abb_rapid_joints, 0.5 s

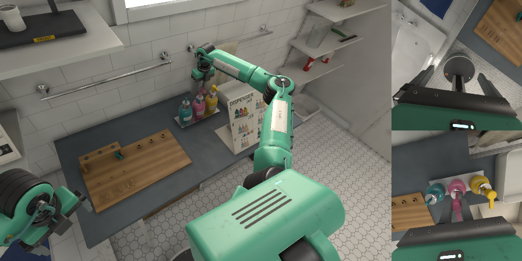R joints 112 76 -115 70 -84 88 -162, 552 -696 219, 1 0 -100, -42 -91 0, 22. L joints 111 38 -85 117 -67 99 -99, 454 121 371, 0 0 -100, 0 -100 0, 110. Torso joints 599. Base. Camera 149 98 957, 29 -56 -78, -84 -54 8
T_ROB_R: MoveAbsJ [112.3,75.5,-114.8,70.3,-83.8,88.3,-161.6], vmax, fine, tool0;
T_ROB_R: g_MoveTo 22.4;
T_ROB_L: MoveAbsJ [111.0,38.0,-84.6,116.6,-66.9,98.5,-98.9], vmax, fine, tool0;
T_ROB_L: g_MoveTo 110.0;
Set_torso [599.2];
Set_base [0.0,0.0,0.0];

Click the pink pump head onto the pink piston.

T_ROB_R: MoveAbsJ [111.6,75.4,-114.9,69.9,-83.9,87.5,-163.0], vmax, fine, tool0;
T_ROB_R: g_MoveTo 0.0;
Set_base [-0.1,-0.1,0.0];
